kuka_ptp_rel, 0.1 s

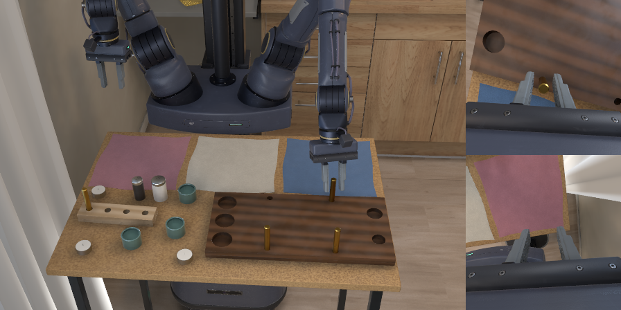R joints -15 -14 -7 121 -24 72 19, 299 -264 235, 9 0 -100, -9 -100 0, 40. L joints 7 28 -10 102 -28 27 17, 520 341 78, 34 7 -94, 20 -98 0, 28. Torso joints 571. Base. Camera 1626 215 1026, -79 -9 -61, -9 100 -3

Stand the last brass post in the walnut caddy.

R: PTP_REL {A1 0.32, A2 1.78, A3 -0.24, A4 -0.48, A5 -0.64, A6 -2.08, A7 0.60}
R: GRIP(36.8)
L: PTP_REL {A1 -0.27, A2 -1.26, A3 0.36, A4 -0.31, A5 0.38, A6 1.67, A7 -0.39}
